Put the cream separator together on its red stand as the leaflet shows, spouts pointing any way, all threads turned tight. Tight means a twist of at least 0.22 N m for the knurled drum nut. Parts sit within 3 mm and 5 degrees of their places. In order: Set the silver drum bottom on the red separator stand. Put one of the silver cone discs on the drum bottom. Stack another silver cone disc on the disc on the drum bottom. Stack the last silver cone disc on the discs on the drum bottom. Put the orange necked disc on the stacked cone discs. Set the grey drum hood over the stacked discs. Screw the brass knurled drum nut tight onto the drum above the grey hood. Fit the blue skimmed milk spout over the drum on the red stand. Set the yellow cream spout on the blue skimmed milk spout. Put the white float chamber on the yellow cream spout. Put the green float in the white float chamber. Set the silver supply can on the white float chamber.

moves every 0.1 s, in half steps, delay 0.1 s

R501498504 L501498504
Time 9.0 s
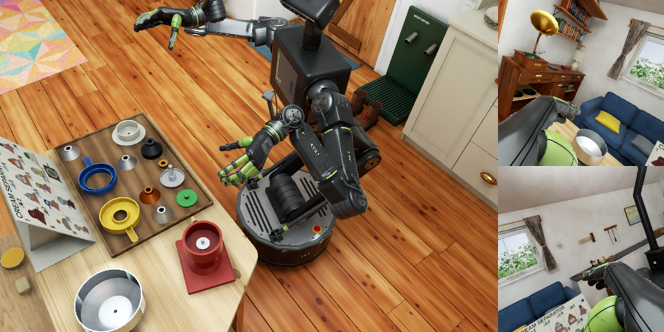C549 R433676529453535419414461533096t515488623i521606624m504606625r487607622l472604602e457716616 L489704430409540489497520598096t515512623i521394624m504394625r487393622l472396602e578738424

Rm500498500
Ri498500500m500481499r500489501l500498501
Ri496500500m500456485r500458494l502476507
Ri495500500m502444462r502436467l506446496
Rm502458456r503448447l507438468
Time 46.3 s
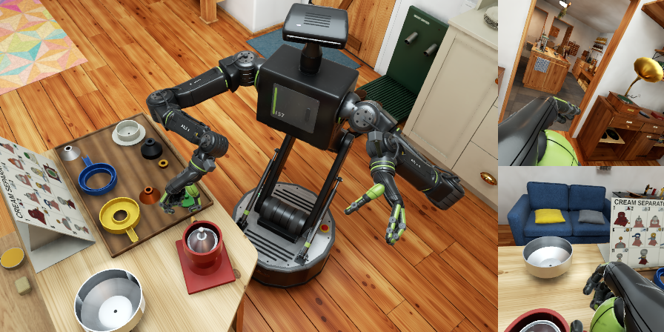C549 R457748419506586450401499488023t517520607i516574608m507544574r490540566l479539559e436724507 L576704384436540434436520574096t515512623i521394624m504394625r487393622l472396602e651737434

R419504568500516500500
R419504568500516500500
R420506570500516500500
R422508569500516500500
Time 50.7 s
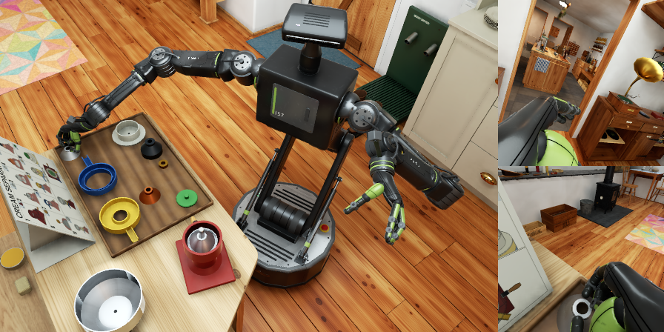C549 R337793518473587458415500553015t517525607i517567608m507544574r490540566l479539559e429727569 L576703384436540434436520574096t515512623i521394624m504394625r487393622l472396602e651737434

Rt500500499i500497498r500500499
Rt500502499m500500497r500500498l500501498
Rt500504499i501495499r500500497l501500497
Rt500504499i501496499m500500497r500500497l501500497
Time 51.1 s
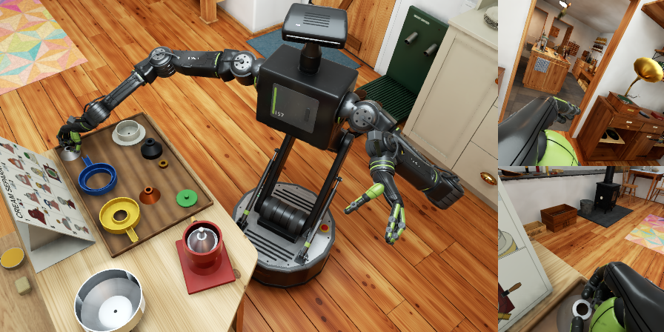C549 R337793518473587458415500553015t517525606i517566607m507544572r490540565l478539558e429727569 L576703384436540434436520574096t515512623i521394624m504394625r487393622l472396602e651737434

Rt500504499i501494499m500500497r500500497l501501498
R500496500t500505498i501493498m500500497r500500497l500500498
R500490500t500506498i501493497m500500497r500500497l500500498
R502480499i501492496m500500497r500500497l500500498
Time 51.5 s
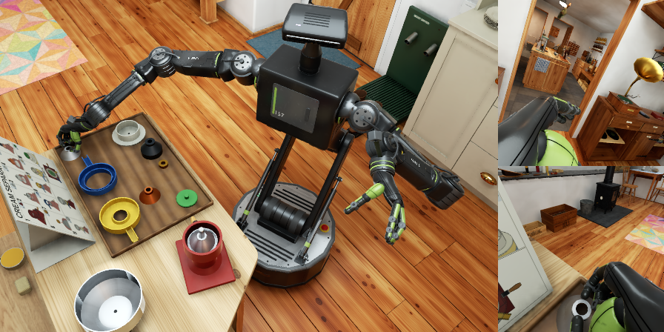C549 R337792518473587458415500553014t518526607i518565608m507544569r490540561l479540555e429727569 L576703384436540434436520574096t515512623i521394624m504394625r487393622l472396602e651737434

R504456499t500506498i501494498m500500497r500501497l501501498
R509436495t500505499i500496500m500500497l500501498
R526430479500494500500t500501502i500499503m499500508r500500507l500499506
R527454481t500501502i500498503
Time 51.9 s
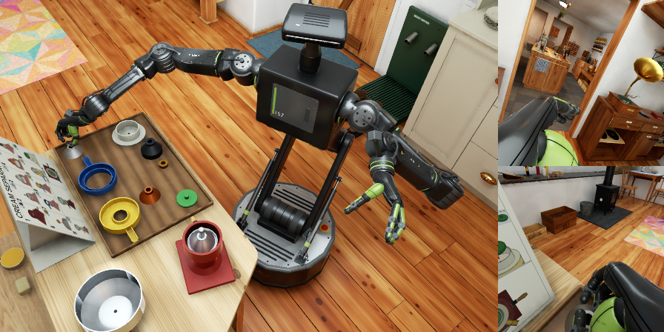C549 R340781516474587457415500552000t518535605i519556606m506543566r490540559l479540554e430723573 L576703384436540434436520574096t515512623i521394624m504394625r487393622l472396602e651737434

R513482490t500502502i500498502m500500508
Rt500504500i500496500
Rt500505500i500495500
Rt500504500
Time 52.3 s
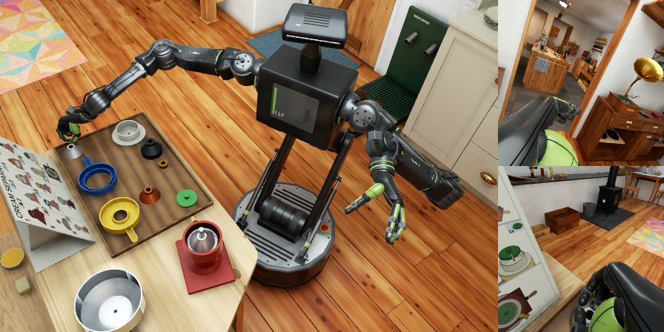C549 R341779515474587457414500551000t518537606i519554608m506543574r490540566l479539559e430723574 L576703384436540434436520574096t515512623i521394624m504394625r487393622l472396602e651737434

R500496504t500492500i499512500
R496494517500502500500t499483500i498522499
R491498527500504500500i498519499
R491516527t499489501i498511499
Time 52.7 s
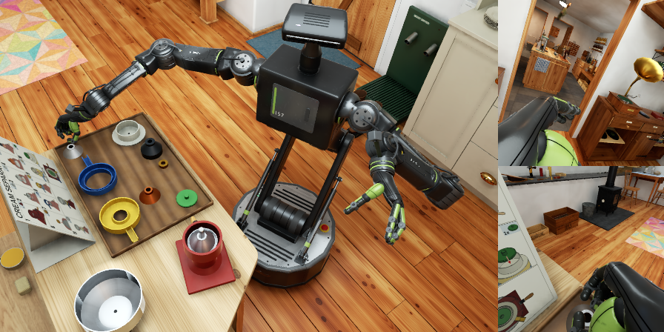C549 R340779517474587457415500552013t517527607i518567608m507543574r490540566l479539559e430722575 L576703384436540434436520574096t515512623i521394624m504394625r487393622l472396602e651737434

R495532519500502500500t499496500i499503500
R497536510
R501528502t500499499
R502514499
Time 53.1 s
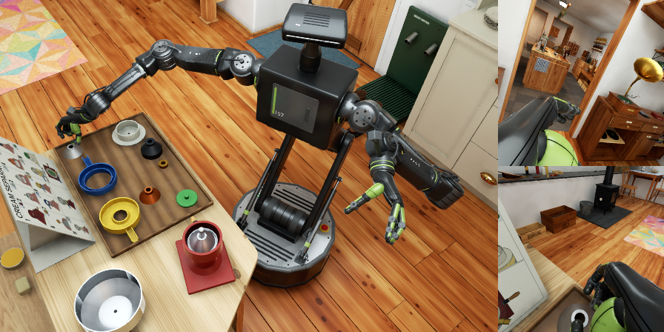C549 R339785520474587458415500553022t516521607i516573608m507543574r490540566l479539560e430724575 L576703384436540434436520574096t515512623i521394624m504394625r487393622l472396602e651737434

hold
hold
hold
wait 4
R503512501
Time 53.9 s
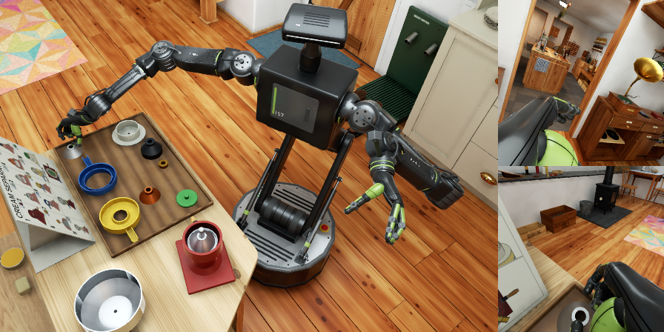C549 R339787520474587458415500553023t517520606i516573608m507543574r490540566l479539560e430724574 L576703384436540434436520574096t515512623i521394624m504394625r487393622l472396602e651737434

R504526500498502501500t501505500i501495500
R504528499
R500518500i500495500
R500508500t500502500i500495500
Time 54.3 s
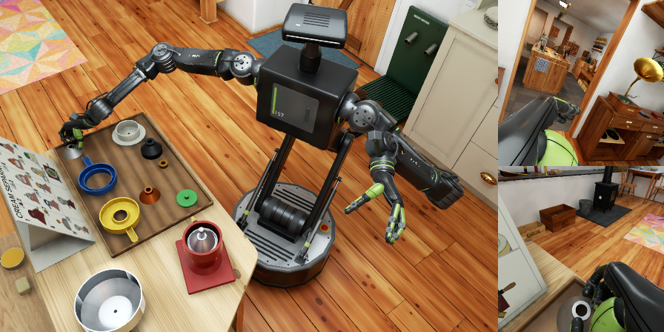C549 R339792520473586457416500554017t517524606i517569608m507543574r490540566l479539560e430726573 L576703384436540434436520574096t515512623i521394624m504394625r487393622l472396602e651737434

Rt500502500i501495500
Rt499496500i500495500
Rt500499500i500499500
Rt500503499i500498499m500500499r500500499l500500499
